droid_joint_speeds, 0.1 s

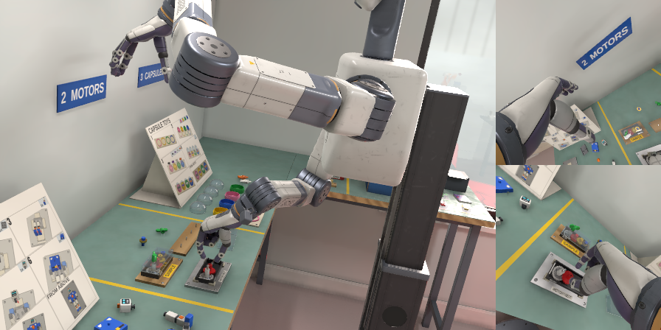R joints 12 5 -68 104 -23 -89 67, 371 75 63, 4 0 -100, 100 -1 4, 12, tips 15 28 124, 15 66 125, 6 44 72, -10 40 65, -22 39 59. L joints 100 37 -71 103 -110 97 -118, 568 126 515, 0 0 -100, -100 0 0, 96, tips 15 12 123, 21 -106 124, 4 -106 125, -13 -107 122, -28 -104 102. Torso joints 808. Camera 133 1205 688, 14 -94 -30, -97 -19 13

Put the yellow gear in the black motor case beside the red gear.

[-0.09, 0.61, 0.26, 0.64, 0.32, 0.11, -0.25, 0.88, 0.000, 0.000, 0.000, 0.000, 0.000, 0.000, 0.000, 0.000, 0.000, 0.000, 0.000, 0.000, 0.000, 0.000, 0.000, 0.00, -0.01, 0.00, -0.01, 0.00, 0.00, 0.00, 0.00, 0.000, 0.000, 0.000, 0.000, 0.000, 0.000, 0.000, 0.000, 0.000, 0.000, 0.000, 0.000, 0.000, 0.000, 0.000, 0.000]
